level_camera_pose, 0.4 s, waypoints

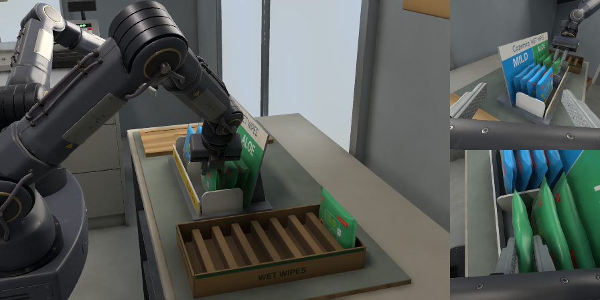R -41 503 1099, -13 81 57, 99 5 16, 23. L -169 409 1470, 66 19 -72, -74 0 -68, 110. Base. Camera 611, -1 38 92, 100 2 0
R490626525487581557599505516023 L458602618566519428426500432110 B500500500

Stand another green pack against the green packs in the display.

R492622525496581559597489521023
